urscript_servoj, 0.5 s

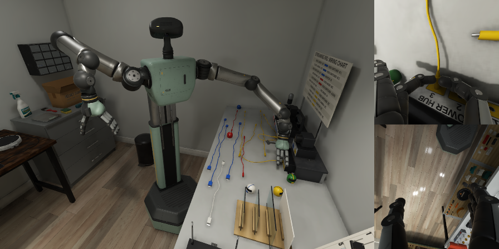R joints 32 130 -26 136 -72 31 56, 269 -470 366, 0 0 -100, 42 91 0, 126, tips 0 -75 145, 23 74 147, 0 74 147, -23 74 147. L joints 69 55 -103 55 -40 23 49, 608 466 13, 27 -31 -91, -59 70 -41, 2, tips 0 12 128, 23 -100 132, 0 -8 130, -23 -103 128. Torso joints 816. Base. Camera 1088 -478 764, -77 44 -46, 51 86 -2
servoj([0.5514, 2.2722, -0.4623, 2.3749, -1.2505, 0.5380, 0.9769]) # right
rq_move(0) # right
set_thumb([0.000, -0.075, 0.145]) # right
set_index([0.023, 0.074, 0.147]) # right
set_middle([0.000, 0.074, 0.147]) # right
set_ring([-0.023, 0.074, 0.147]) # right
servoj([1.2027, 0.9537, -1.7930, 0.9631, -0.6983, 0.4033, 0.8477]) # left
rq_move(250) # left
set_thumb([0.000, 0.012, 0.128]) # left
set_index([0.023, -0.100, 0.132]) # left
set_middle([0.000, -0.008, 0.130]) # left
set_ring([-0.023, -0.103, 0.128]) # left
set_torso([0.816])
set_base([0.000, 0.000, 0.0000])

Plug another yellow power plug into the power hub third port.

servoj([0.5524, 2.2727, -0.4625, 2.3757, -1.2505, 0.5382, 0.9773]) # right
servoj([1.2048, 0.9637, -1.7900, 0.9752, -0.6994, 0.3971, 0.8483]) # left
rq_move(242) # left
set_thumb([0.000, 0.014, 0.128]) # left
set_middle([0.000, -0.010, 0.131]) # left
set_ring([-0.023, -0.103, 0.129]) # left
set_base([0.000, 0.000, 0.0003])
